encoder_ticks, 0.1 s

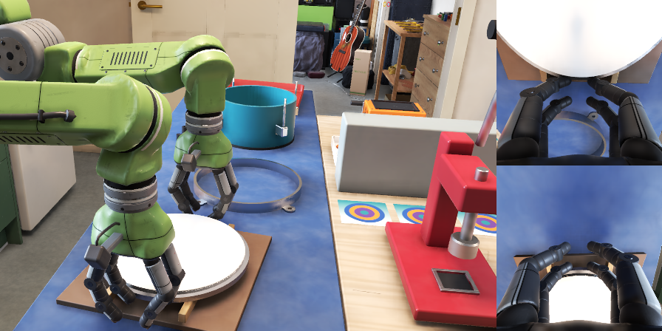R joints -8 0 53 37 145 109 -19, 542 -136 34, 0 0 -100, -99 15 0, 24, tips 18 -20 147, 18 20 147, -18 20 147, -18 -20 147. L joints -8 32 -6 71 139 120 139, 581 127 34, 0 0 -100, -99 15 0, 23, tips 18 19 147, 18 -20 147, -18 -19 146, -18 20 147. Torso joints 836. Base. Camera 712 -640 459, -7 91 -40, 99 9 4
1960,2053,2649,2467,3693,3293,1833,24,18,-20,147,18,20,147,-18,20,147,-18,-20,147,1955,2414,1977,2859,3628,3412,3629,23,18,19,147,18,-20,147,-18,-19,146,-18,20,147,836,0,0,2048

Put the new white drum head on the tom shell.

1958,2042,2681,2472,3676,3329,1817,24,18,-20,147,18,20,147,-18,20,147,-18,-21,147,1953,2406,1993,2882,3602,3461,3601,20,18,18,147,18,-18,147,-18,-18,146,-18,18,147,836,0,0,2048
